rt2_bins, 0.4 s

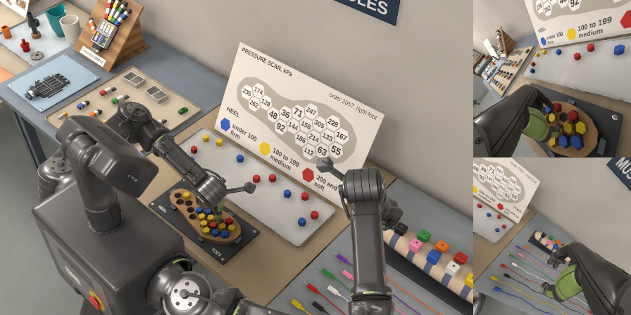R 423 -333 359, -18 3 -98, 98 -2 -18, 38, tips 15 21 124, 24 73 125, 6 73 125, -10 40 66, -21 39 59. L 401 123 56, -4 -5 -100, -58 -81 6, 19, tips 15 -23 125, 15 -71 125, 6 -43 74, -10 -40 66, -21 -39 60. Base. Camera -285 -708 1373, 48 51 -71, 70 -71 -4

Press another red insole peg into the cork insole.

0 128 128 128 128 128 128 155 128 128 128 128 128 128 128 128 128 128 128 128 128 128 128 128 128 119 127 128 128 205 128 128 128 128 128 128 128 128 128 128 128 128 128 128 128 128 128 128
